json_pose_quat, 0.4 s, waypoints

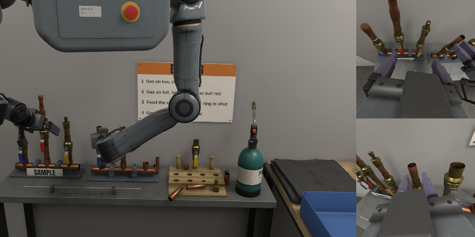R 374 -40 959, 98 -3 -19, -3 -100 0, 35. L 375 172 1006, 67 -42 -62, -53 -85 0, 94. Base. Camera -934 153 1472, 88 -35 -32, -37 -93 3
{"right": {"position": [0.374, -0.040, 0.959], "rotation": [0.010, 0.771, -0.014, 0.637], "gripper": 0.035}, "left": {"position": [0.375, 0.172, 1.006], "rotation": [0.121, 0.864, -0.248, 0.420], "gripper": 0.094}, "base": [0.000, 0.000, 0.000]}

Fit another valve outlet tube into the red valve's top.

{"right": {"position": [0.269, -0.100, 0.948], "rotation": [0.001, 0.856, -0.171, 0.489], "gripper": 0.040}, "left": {"position": [0.375, 0.171, 1.006]}}
